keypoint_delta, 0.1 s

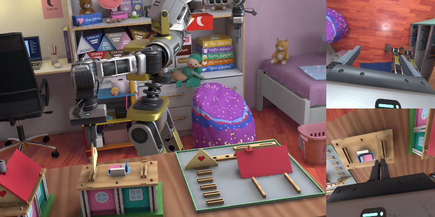R -262 555 1151, 1 100 -5, -100 1 -9, 5. L 383 457 2157, 0 100 0, -24 0 -97, 110. Base. Camera 1608, -2 36 93, 100 6 0

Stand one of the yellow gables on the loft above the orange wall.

R490514495494501496503500499 L500500500
